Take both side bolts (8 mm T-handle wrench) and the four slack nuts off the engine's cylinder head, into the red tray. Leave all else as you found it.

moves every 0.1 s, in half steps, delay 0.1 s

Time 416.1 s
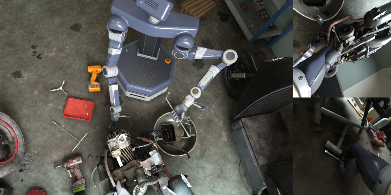C567 R480912339500600500485500401000t518537606i519554607m506544573r490540566l479539559e468816428 L573783325436474427519403517000t554400578i523453556m505455553r488458547l471458544e657742421

Rt500503499i500496499m500500497r500500497l501500497
Rm500500497r500500497
Rm500500497r500500497l501501498
Rt501504499i501496498m500500497r500500497l500500498
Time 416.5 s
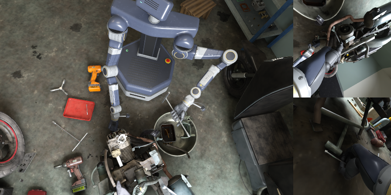C567 R480911339500600500485500401000t517537606i519553608m506544569r490540562l479539556e468816428 L573783325436474427519403517000t554400578i523453556m505455553r488458547l471458544e657742421

Rt501505498i501495497m500500497l500500498
R500494502m500500497r500501497l500500498
R502488504t501505498i501494497m500500497l500501498
R502480504
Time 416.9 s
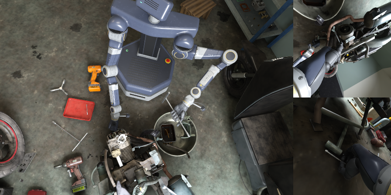C567 R480911340500600500485500401000t518537606i519553608m507544565r490540558l479540553e468816428 L573783325436474427519403517000t554400578i523453556m505455553r488458547l471458544e657742421

R500478504m500501498r500501499l500501499e486504515
R499472506e484504518
R499466508e487508527
R497456512r499501499l500501499
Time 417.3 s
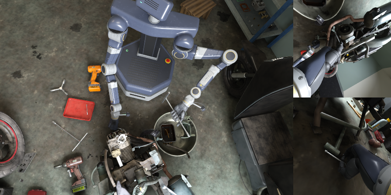C567 R480906341500600500485500401000t518537606i519553608m507545563r490541557l478541552e465818433 L573783325436474428519403517000t554400578i523453556m505455553r488458547l471458544e657742421

R496446518
R496436522
R496438522
R496460514
